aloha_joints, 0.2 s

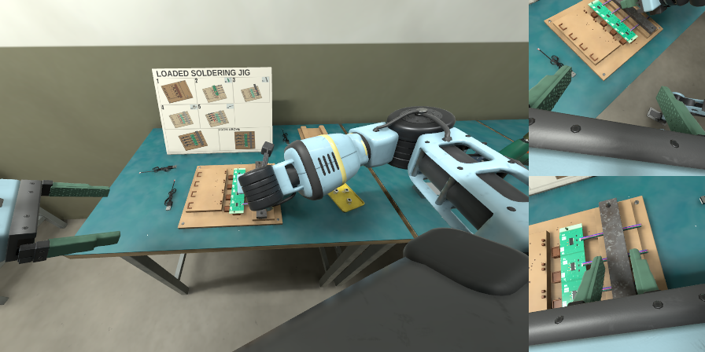R joints 119 33 -102 119 -143 95 110, 557 -160 49, 68 -25 -69, -34 -94 0, 34. L joints 75 46 -21 122 -87 83 -19, 479 165 179, 21 -74 -64, -96 -27 0, 110. Torso joints 327. Base. Head -23 46. Camera 214 -31 448, 64 -27 -72, -38 -92 0
[1.304, 0.805, -0.366, 2.122, -1.525, 1.444, -0.326, 1.00, 2.069, 0.572, -1.775, 2.073, -2.502, 1.657, 1.913, 0.31, 0.327, 0.000, 0.000, 0.000, -0.394, 0.804]

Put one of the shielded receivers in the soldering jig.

[1.307, 0.805, -0.366, 2.122, -1.524, 1.446, -0.324, 1.00, 2.126, 0.571, -1.752, 2.125, -2.434, 1.706, 1.923, 0.30, 0.326, 0.000, 0.000, 0.000, -0.394, 0.804]
